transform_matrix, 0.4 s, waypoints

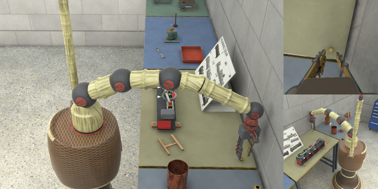R 807 -258 61, -1 1 -100, 100 1 -1, 37. Base. Camera 135 -1421 1345, 11 80 -59, 99 -14 -1
matrix: -0.010 1.000 -0.011 0.807 1.000 0.010 0.007 -0.258 0.008 -0.011 -1.000 0.061; gripper: 0.037
base: 0.000 0.000 0.000

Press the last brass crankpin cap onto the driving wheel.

matrix: -0.010 1.000 -0.007 0.807 1.000 0.010 0.005 -0.258 0.005 -0.007 -1.000 0.053
